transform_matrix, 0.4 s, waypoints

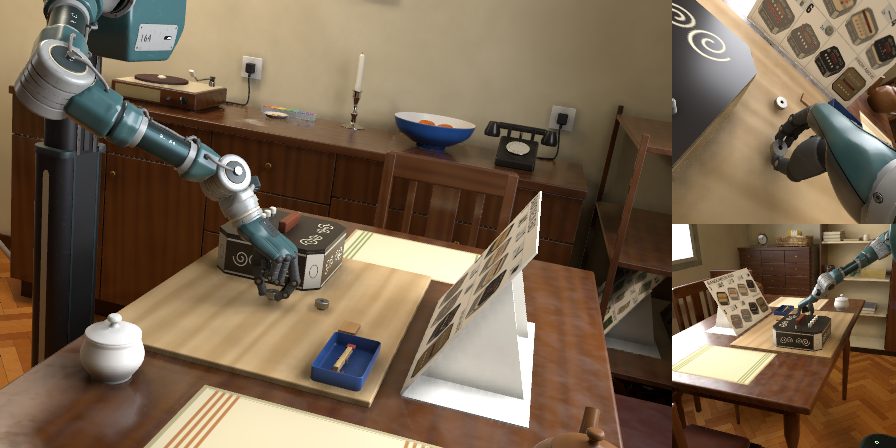R 548 -197 798, 0 -1 -100, 99 16 0, 18, tips 15 31 124, 24 64 126, 7 63 125, -9 40 60, -20 39 54. Base. Camera 1114 -1374 1321, -35 89 -28, 91 40 13
matrix: -0.160 0.987 0.002 0.548 0.987 0.160 -0.008 -0.197 -0.008 0.001 -1.000 0.798; gripper: 0.018; thumb: 0.015 0.031 0.124; index: 0.024 0.064 0.126; middle: 0.007 0.063 0.125; ring: -0.009 0.040 0.060; little: -0.020 0.039 0.054
base: 0.000 0.000 0.000

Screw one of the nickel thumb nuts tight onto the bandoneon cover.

matrix: -0.320 0.948 0.003 0.544 0.948 0.320 -0.006 -0.188 -0.007 0.001 -1.000 0.888; gripper: 0.002; thumb: 0.016 0.044 0.120; index: 0.023 0.055 0.123; middle: 0.006 0.057 0.122; ring: -0.010 0.041 0.056; little: -0.021 0.040 0.052
base: 0.001 0.000 0.000
